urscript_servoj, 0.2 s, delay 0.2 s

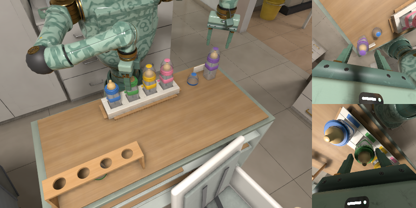R joints 96 32 -76 113 -136 128 161, 445 -111 140, 0 0 -100, -81 59 0, 66. L joints 107 53 -75 105 151 -137 -119, 487 269 224, 0 -1 -100, -70 -71 0, 66. Torso joints 252. Base. Camera 1050 -308 725, -58 30 -76, 46 89 0
servoj([1.6682, 0.5611, -1.3257, 1.9777, -2.3704, 2.2328, 2.8117]) # right
rq_move(101) # right
servoj([1.8736, 0.9190, -1.3089, 1.8244, 2.6319, -2.3990, -2.0769]) # left
rq_move(101) # left
set_torso([0.252])
set_base([0.000, 0.000, 0.0000])

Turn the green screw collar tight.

servoj([1.7324, 0.5727, -1.3962, 1.9826, -2.2821, 2.1469, 2.3817]) # right
